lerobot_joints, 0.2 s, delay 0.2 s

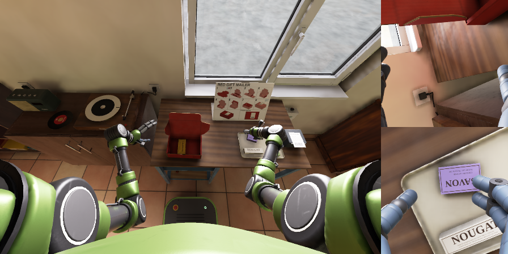R joints 32 12 77 45 -79 65, 575 -430 86, 37 -14 -92, -35 -94 0, 66, tips 0 -42 146, 12 41 147, -12 41 147. L joints 21 -2 107 16 -97 -61, 536 247 194, 62 -58 -53, -39 36 -85, 126, tips 0 75 145, 12 -74 147, -12 -74 147. Torso joints 714. Base. Head 0 58. Camera 103 -1 946, 53 0 -85, 0 -100 0
{"right_j1.pos": 32.3, "right_j2.pos": 11.9, "right_j3.pos": 76.9, "right_j4.pos": 44.6, "right_j5.pos": -79.5, "right_j6.pos": 65.0, "right_grip.pos": 52, "right_thumb_x.pos": 0.0, "right_thumb_y.pos": -42.0, "right_thumb_z.pos": 145.8, "right_index_x.pos": 11.5, "right_index_y.pos": 40.8, "right_index_z.pos": 146.7, "right_middle_x.pos": -11.5, "right_middle_y.pos": 40.9, "right_middle_z.pos": 146.9, "left_j1.pos": 20.8, "left_j2.pos": -1.7, "left_j3.pos": 106.8, "left_j4.pos": 16.2, "left_j5.pos": -96.7, "left_j6.pos": -60.7, "left_grip.pos": 100, "left_thumb_x.pos": 0.0, "left_thumb_y.pos": 74.9, "left_thumb_z.pos": 145.5, "left_index_x.pos": 11.5, "left_index_y.pos": -73.8, "left_index_z.pos": 146.6, "left_middle_x.pos": -11.5, "left_middle_y.pos": -74.1, "left_middle_z.pos": 146.7, "t1.pos": 714.2, "forward.pos": 0.0, "left.pos": 0.0, "turn_left.pos": 0.0, "pan.pos": 0.0, "tilt.pos": 57.9}

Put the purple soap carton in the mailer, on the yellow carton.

{"right_j1.pos": 35.1, "right_j2.pos": 15.2, "right_j3.pos": 71.8, "right_j4.pos": 45.3, "right_j5.pos": -79.5, "right_j6.pos": 61.0, "right_grip.pos": 53, "right_thumb_x.pos": 0.0, "right_thumb_y.pos": -42.3, "right_thumb_z.pos": 145.8, "right_index_x.pos": 11.5, "right_index_y.pos": 41.3, "right_index_z.pos": 146.7, "right_middle_x.pos": -11.5, "right_middle_y.pos": 41.2, "right_middle_z.pos": 146.9, "left_j1.pos": 20.9, "left_j2.pos": -1.7, "left_j3.pos": 106.8, "left_j4.pos": 16.2, "left_j5.pos": -96.7, "left_j6.pos": -60.7, "left_grip.pos": 100, "left_thumb_x.pos": 0.0, "left_thumb_y.pos": 74.9, "left_thumb_z.pos": 145.4, "left_index_x.pos": 11.5, "left_index_y.pos": -74.0, "left_index_z.pos": 146.9, "left_middle_x.pos": -11.5, "left_middle_y.pos": -74.0, "left_middle_z.pos": 146.9, "t1.pos": 714.2, "forward.pos": 0.0, "left.pos": 0.1, "turn_left.pos": 0.0, "pan.pos": 0.0, "tilt.pos": 57.9}
